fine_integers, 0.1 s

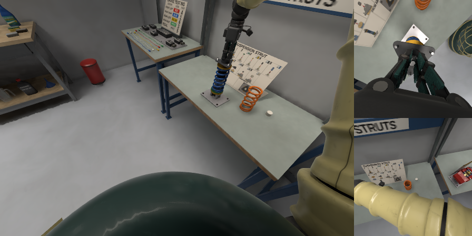R 894 -247 318, 0 0 -100, -86 50 0, 15. Base. Camera 127 4 661, 63 4 -77, 6 -100 0
89409,-24658,31822,15661,-27206,-5,1543,0,0,0

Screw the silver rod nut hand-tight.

89430,-24685,31788,15552,-27269,4,3843,2,4,-1
